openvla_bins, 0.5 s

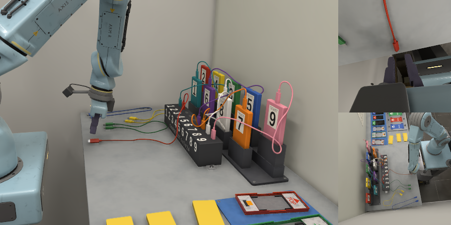R -224 41 1020, -26 93 26, 21 31 -93, 21. Base. Camera 1212, 3 -95 -31

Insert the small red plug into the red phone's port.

133 139 125 115 110 184 74 128 128 128
